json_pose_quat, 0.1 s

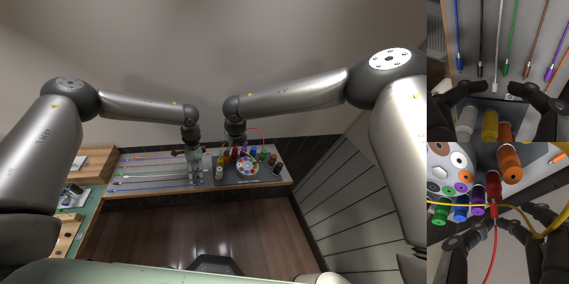R 631 -63 997, 46 -12 -88, 35 93 6, 3, tips 0 -15 145, 23 41 147, 0 5 145, -23 41 147. L 542 129 909, 0 0 -100, 98 22 0, 25, tips 0 22 129, 23 -102 129, 0 -21 130, -23 -102 129. Base. Camera 136 7 1513, 69 6 -72, 8 -100 0
{"right": {"position": [0.631, -0.063, 0.997], "rotation": [0.247, 0.180, 0.952, -0.017], "gripper": 0.003, "thumb": [0.000, -0.015, 0.145], "index": [0.023, 0.041, 0.147], "middle": [0.000, 0.005, 0.145], "ring": [-0.023, 0.041, 0.147]}, "left": {"position": [0.542, 0.129, 0.909], "rotation": [0.000, 0.626, 0.780, 0.002], "gripper": 0.025, "thumb": [0.000, 0.022, 0.129], "index": [0.023, -0.102, 0.129], "middle": [0.000, -0.021, 0.130], "ring": [-0.023, -0.102, 0.129]}, "base": [0.000, 0.000, 0.000]}

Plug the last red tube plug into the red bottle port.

{"right": {"position": [0.632, -0.064, 0.997], "rotation": [0.246, 0.180, 0.952, -0.018], "gripper": 0.000, "thumb": [0.000, -0.011, 0.141], "index": [0.023, 0.041, 0.146], "middle": [0.000, 0.001, 0.143], "ring": [-0.023, 0.042, 0.147]}, "left": {"position": [0.543, 0.129, 0.909], "index": [0.023, -0.102, 0.130], "middle": [0.000, -0.021, 0.131]}}
